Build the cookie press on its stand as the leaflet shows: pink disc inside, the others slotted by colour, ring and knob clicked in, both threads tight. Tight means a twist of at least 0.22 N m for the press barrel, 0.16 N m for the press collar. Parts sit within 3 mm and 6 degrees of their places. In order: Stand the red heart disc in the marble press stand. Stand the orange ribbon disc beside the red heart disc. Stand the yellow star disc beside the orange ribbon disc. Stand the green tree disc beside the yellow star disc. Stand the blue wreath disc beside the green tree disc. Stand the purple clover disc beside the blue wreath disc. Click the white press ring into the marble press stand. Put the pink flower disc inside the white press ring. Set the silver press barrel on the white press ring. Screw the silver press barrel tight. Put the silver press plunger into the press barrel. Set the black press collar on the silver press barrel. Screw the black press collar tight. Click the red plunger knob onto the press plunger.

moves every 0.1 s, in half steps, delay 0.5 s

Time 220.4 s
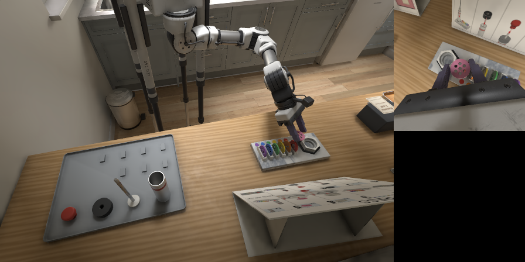C552 R598643353551573454433499425045e571607470

hold
hold
R516502487
R532506474
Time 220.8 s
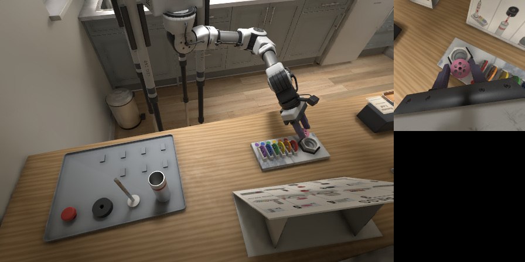C552 R604645358555573459441500419045e570609473

R542518468
R540530471
R527534480
R510530491
R501516498
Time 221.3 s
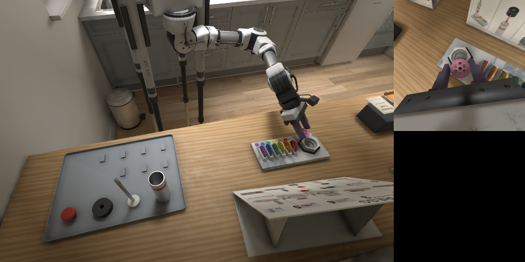C552 R605645357555573459441500419045e570609472

hold
hold
R500502500
hold
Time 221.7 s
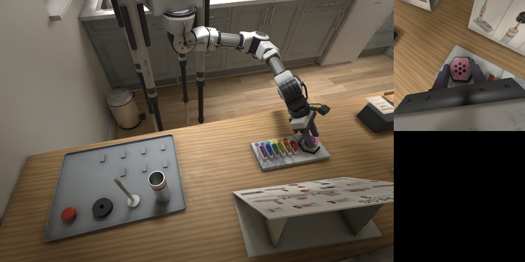C552 R613651351555573460441500420045e571611466

hold
R500502500500500500513
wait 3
R500502500
hold
R496492499
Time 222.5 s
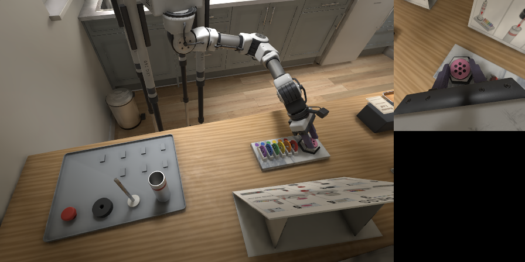C552 R613653351555573459441500420045e571613465

R486476501502500501500
R469454500503496505500e508466494
R447438492504494511500e512456476
R426434483504490514500
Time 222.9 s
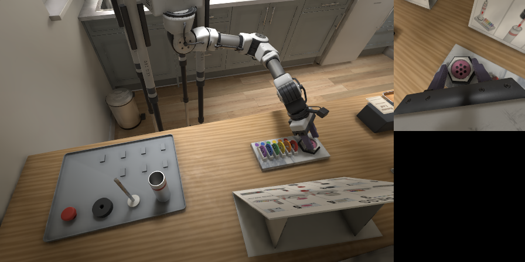C552 R613652351555573459441500419058e571613466

R410444477506490515500
R401454472507490514503
R399460468506490515500
R397464467506488515500
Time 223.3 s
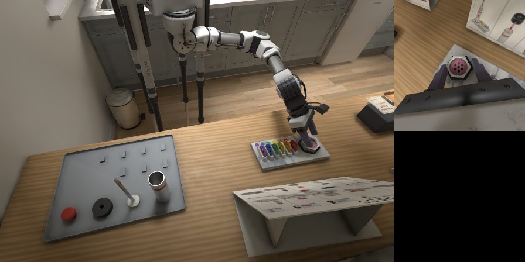C552 R608646351554575461442499418058e572610465

R396468466507488516500
R394472464507490516500
R394474464506490515500e495460418
R394478464506490515500e489426423
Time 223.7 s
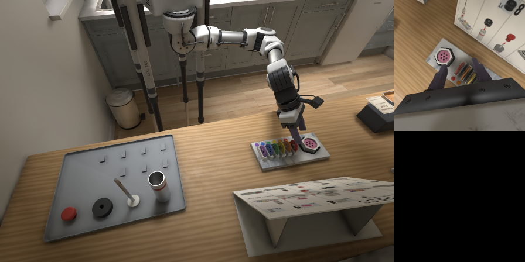C552 R590635347549581468448497415058e574602456

R393478466507490514500e481412422
R393480466506488515503e475434420
R393482463506488515500e470442420
R393484463507490516500e464446421
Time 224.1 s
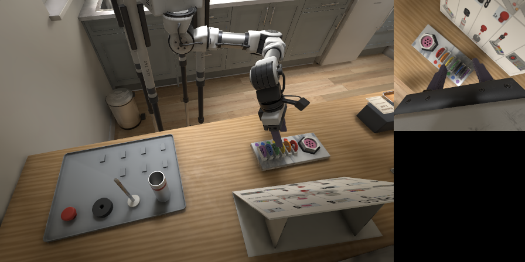C552 R568629340541588475456495411061e575597440

R393484463507490516500
R391484462504490517500e457468423
R391488462504490517500e452464426
R393488463506490515500
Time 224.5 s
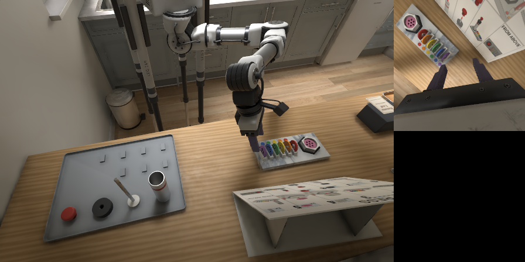C552 R546624332534592481464495407061e571583424

R391490462506490515500
R391492462506490515500
R391494462506490515500
R393496460506490515500
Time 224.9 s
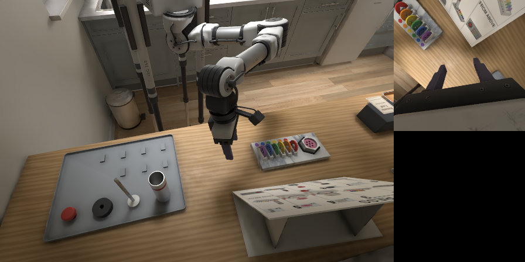C552 R524621324525596488471495404064e563574407

R393500460504488517500
R397506464504490514500
R409514469503492513500
R430518475504492511500
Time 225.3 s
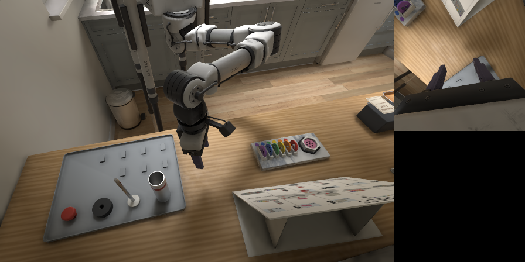C552 R501619317515599494479497402064e552571391

R453518482502494510500
R472512490
hold
hold
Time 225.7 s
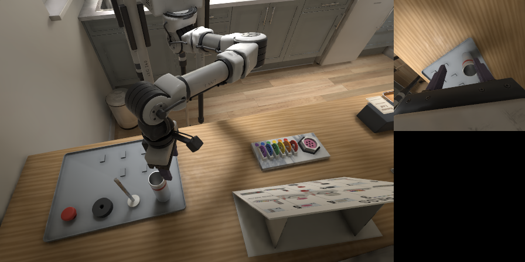C552 R480619309505600498486499401064e539572378

hold
R500520497500498500500e501520496
R498544496e501530493
R497564497
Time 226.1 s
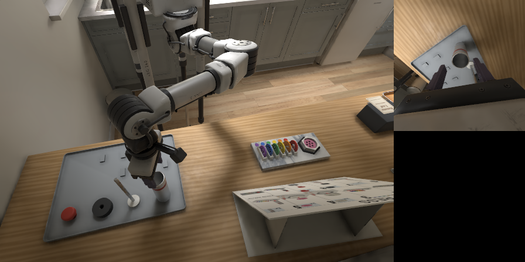C552 R470623306500600500490500401064e532575372

R498568499
R500558500
R500540500500500500495
R500520500
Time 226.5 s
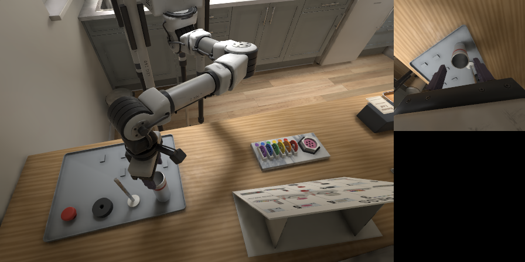C552 R470625306500600500491500400064e532576372

hold
hold
R500500500500502500495
hold
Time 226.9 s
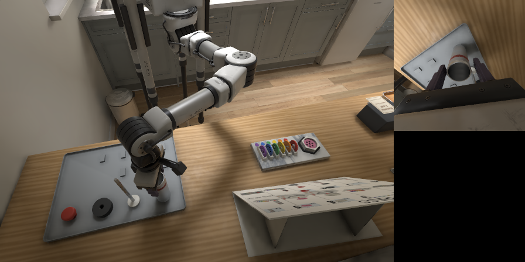C552 R470638305500600500491500400064e533583371

R500500500500500500495
hold
R500500500500500500495
hold
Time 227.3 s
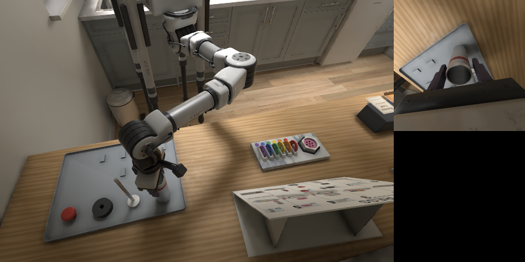C552 R470639305500600500491500400055e533584371

R500500500500500500495
hold
R502496501
R504480501500498500500
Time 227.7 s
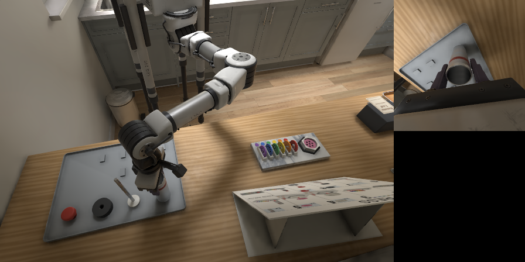C552 R470639305500600500490500400048e533584371

R513462503500494500500
R539448512500484500500
R569444523500474500500
R594450531500466500500
R603460533500464500500
R605468533500464500500
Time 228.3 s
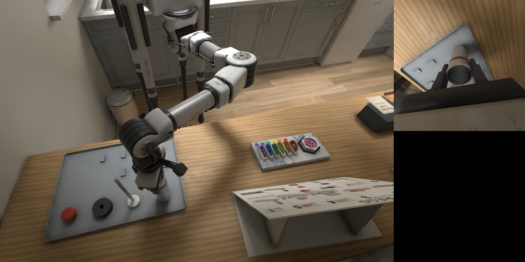C552 R471637305500600500491500400048e533583371

R605472533500464500500
R607474534500462500500e554492566
R607476534503462500500
R607478534503464500500
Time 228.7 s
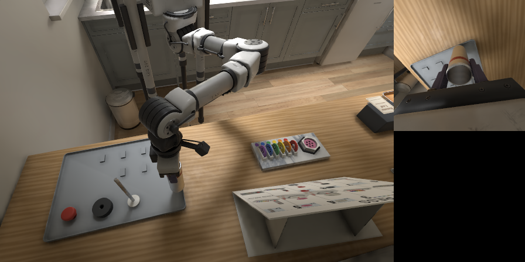C552 R486626310500600500511500401048e542578378

R607480534501464498500
R607482534498464499500
R607484534500464500500
R607486534500464500500e528500560
